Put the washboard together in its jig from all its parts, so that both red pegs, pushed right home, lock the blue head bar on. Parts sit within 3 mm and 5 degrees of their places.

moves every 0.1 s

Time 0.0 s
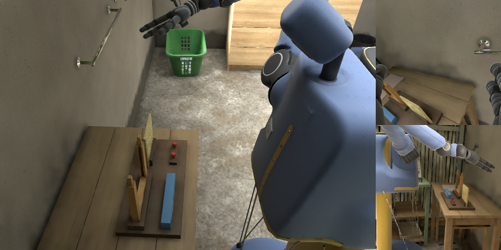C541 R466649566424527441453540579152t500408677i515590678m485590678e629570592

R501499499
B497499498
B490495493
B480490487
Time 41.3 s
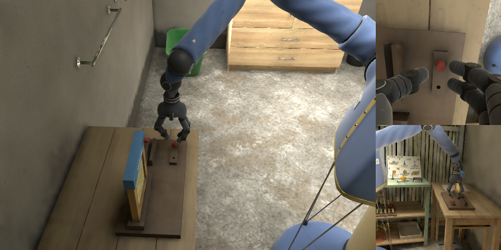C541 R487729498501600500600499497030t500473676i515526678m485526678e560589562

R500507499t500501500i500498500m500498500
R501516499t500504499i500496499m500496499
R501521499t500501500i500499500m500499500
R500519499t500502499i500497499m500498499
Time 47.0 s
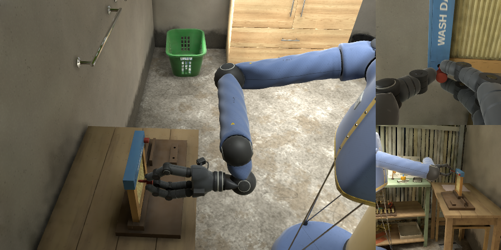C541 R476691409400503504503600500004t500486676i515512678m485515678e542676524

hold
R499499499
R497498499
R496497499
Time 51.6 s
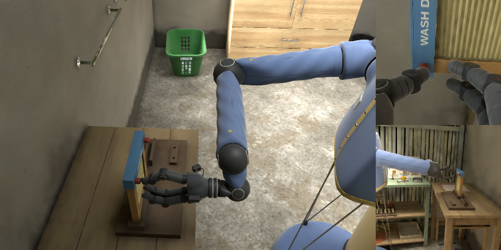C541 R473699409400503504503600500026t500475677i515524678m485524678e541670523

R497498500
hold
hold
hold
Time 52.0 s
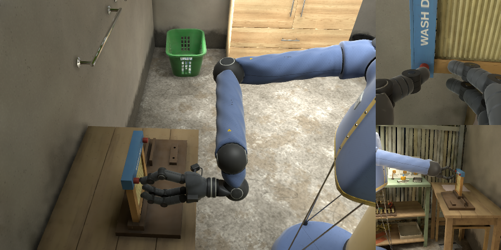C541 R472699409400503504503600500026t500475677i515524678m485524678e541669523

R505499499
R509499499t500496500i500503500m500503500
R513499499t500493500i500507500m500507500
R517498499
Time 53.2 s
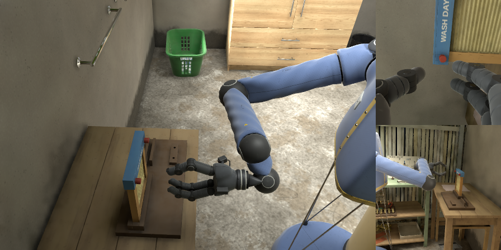C541 R492689408400504504504600500040t500468677i515530678m485531678e548695524

R501499499
hold
hold
hold
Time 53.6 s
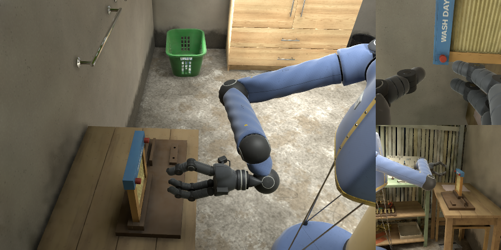C541 R492689409400503504503600500040t500468677i515530678m485531678e548695524

hold
hold
hold
hold
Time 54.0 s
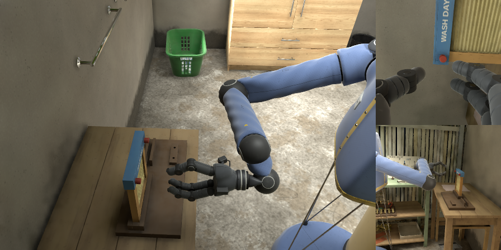C541 R492689408400503504503600500040t500468677i515530678m485531678e548695524

done
